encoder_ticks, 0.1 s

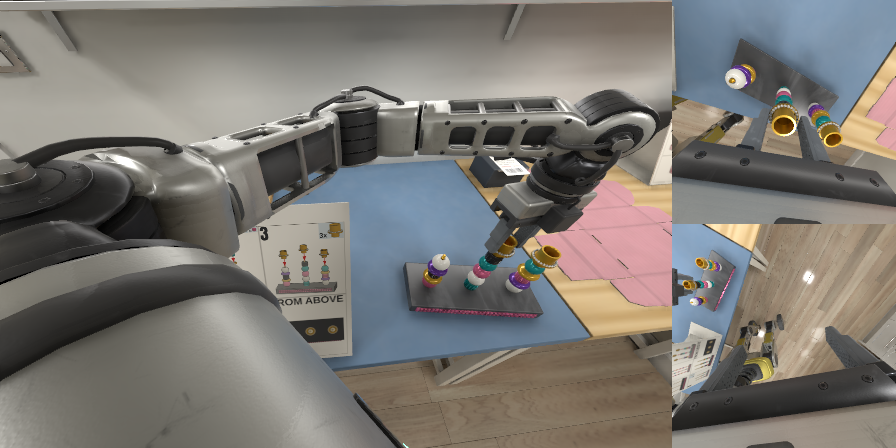R joints -9 137 38 86 -41 110 -154, 346 -312 523, 0 0 -100, 0 -100 0, 110. L joints 80 12 -77 77 -102 99 119, 490 22 184, 0 0 -100, 83 -56 0, 40. Torso joints 465. Base. Head 44 48. Camera 97 55 517, 48 47 -74, 70 -72 0
1948,3609,2479,3031,1576,3296,291,110,2962,2187,1175,2924,888,3171,3401,40,465,0,0,2048,2549,2591

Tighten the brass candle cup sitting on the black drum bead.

1948,3609,2479,3031,1576,3296,291,110,2953,2185,1190,2923,877,3182,3666,40,465,0,0,2048,2548,2590
